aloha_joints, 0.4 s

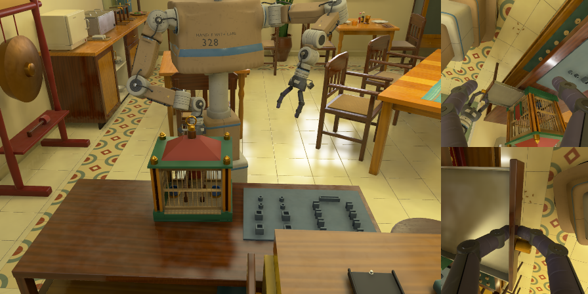R joints 20 28 -66 101 -40 -75 -53, 295 -182 32, 34 -7 -94, -88 33 -34, 2, tips 0 -9 145, 0 10 146. L joints 104 42 -123 111 -43 5 -9, 385 197 247, 9 -37 -93, 97 24 0, 104, tips 0 61 146, 0 -60 147. Torso joints 732. Base. Camera 1728 -498 854, -85 25 -47, 29 96 -1
[1.810, 0.736, -2.138, 1.941, -0.751, 0.086, -0.152, 0.83, 0.000, 0.061, 0.146, 0.000, -0.060, 0.147, 0.344, 0.495, -1.154, 1.769, -0.700, -1.317, -0.929, 0.02, 0.000, -0.009, 0.145, 0.000, 0.010, 0.146, 0.732, 0.000, 0.000, 0.000]

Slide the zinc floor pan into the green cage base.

[1.810, 0.736, -2.138, 1.941, -0.751, 0.086, -0.152, 0.83, 0.000, 0.061, 0.146, 0.000, -0.061, 0.147, 0.372, 0.516, -1.099, 1.733, -0.750, -1.253, -0.964, 0.00, 0.000, 0.018, 0.127, 0.000, -0.031, 0.116, 0.732, 0.000, 0.000, 0.000]
